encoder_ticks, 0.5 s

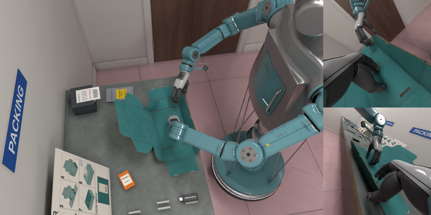R joints 19 41 -35 99 71 -40 -25, 448 -155 39, 7 32 -95, 68 68 27, 52, tips 15 13 124, 22 80 125, 4 80 125. L joints 56 12 -64 57 81 -57 -61, 512 14 18, 6 0 -100, -2 100 -1, 42, tips 15 -19 125, 21 -75 126, 4 -75 125. Torso joints 369. Base. Camera 647 649 1211, -7 -55 -84, -99 16 -2
2263,2519,1654,3179,2857,1594,1764,52,15,13,124,22,80,125,4,80,125,2685,2182,1316,2699,2967,1395,1350,42,15,-19,125,21,-75,126,4,-75,125,369,0,0,2048

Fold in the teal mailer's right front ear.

2415,2436,1613,3049,2860,1503,1757,52,15,13,124,22,80,125,4,80,125,2678,2173,1313,2676,2965,1404,1337,44,17,-18,125,21,-81,126,4,-76,125,369,0,0,2048
